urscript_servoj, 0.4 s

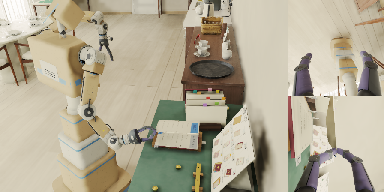R joints -32 3 25 61 58 52 54, 97 -623 116, 64 -72 29, -11 28 95, 0, tips 0 -5 144, 0 7 146. L joints 116 8 -103 88 -82 26 -101, 394 111 304, 0 0 -100, 0 -100 0, 126, tips 0 75 146, 0 -74 147. Torso joints 584. Base. Camera -790 -1430 1007, 63 61 -48, 68 -73 -6
servoj([-0.5552, 0.0608, 0.4376, 1.0693, 1.0110, 0.9162, 0.9509]) # right
rq_move(255) # right
set_thumb([0.000, -0.005, 0.144]) # right
set_index([0.000, 0.007, 0.146]) # right
servoj([2.0231, 0.1333, -1.7983, 1.5329, -1.4245, 0.4469, -1.7596]) # left
rq_move(0) # left
set_thumb([0.000, 0.075, 0.146]) # left
set_index([0.000, -0.074, 0.147]) # left
set_torso([0.584])
set_base([0.000, 0.000, 0.0000])

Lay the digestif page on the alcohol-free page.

servoj([-0.5033, 0.0532, 0.4798, 0.9852, 0.9995, 0.9732, 0.9632]) # right
set_thumb([0.000, 0.015, 0.132]) # right
set_index([0.000, -0.025, 0.124]) # right
servoj([2.0232, 0.1338, -1.7976, 1.5349, -1.4249, 0.4468, -1.7583]) # left
set_base([0.000, 0.000, 0.0001])
